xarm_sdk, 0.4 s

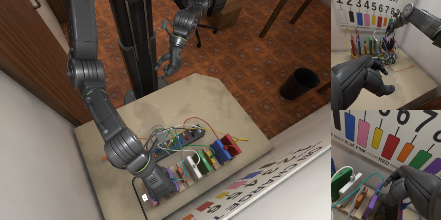R 653 -303 200, 8 31 -95, 99 -11 5, 11, tips 13 23 104, 13 55 105, 5 37 61, -8 34 55, -18 33 49. L 313 -117 204, -19 -73 -66, -98 17 10, 19, tips 12 -17 105, 13 -61 105, 6 -37 62, -8 -34 56, -18 -32 50. Base. Camera 671 -340 759, -35 25 -90, 57 82 1
right.set_servo_cartesian([653.2, -303.1, 200.2, 176.9, -18.7, 84.6])
right.set_gripper_position(111)
right.move_thumb(12.6, 22.9, 104.0)
right.move_index(13.0, 55.2, 105.4)
right.move_middle(4.9, 36.9, 61.3)
right.move_ring(-8.1, 33.8, 55.0)
right.move_little(-17.9, 33.0, 48.6)
left.set_servo_cartesian([313.2, -116.8, 204.4, 171.4, -48.2, -93.2])
left.set_gripper_position(196)
left.move_thumb(12.4, -17.5, 104.6)
left.move_index(12.5, -60.7, 105.4)
left.move_middle(5.6, -36.8, 62.1)
left.move_ring(-8.4, -34.0, 55.8)
left.move_little(-18.3, -32.5, 49.6)
base.move(0.0, 0.0, 0.0)

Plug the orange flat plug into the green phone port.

right.set_servo_cartesian([628.5, -322.7, 271.0, 169.9, -12.6, 81.8])
right.set_gripper_position(67)
right.move_thumb(12.6, 25.4, 104.0)
right.move_index(13.0, 52.7, 104.9)
right.move_middle(5.1, 37.0, 62.0)
right.move_ring(-8.2, 33.8, 55.3)
right.move_little(-17.8, 33.0, 49.5)
left.set_servo_cartesian([313.1, -116.9, 204.3, 171.4, -48.1, -93.2])
left.move_thumb(12.3, -17.9, 104.6)
left.move_index(12.5, -60.4, 105.4)
left.move_middle(5.5, -36.5, 61.9)
left.move_ring(-8.4, -34.1, 55.9)
left.move_little(-17.3, -32.7, 48.8)
base.move(0.1, -0.1, 0.0)
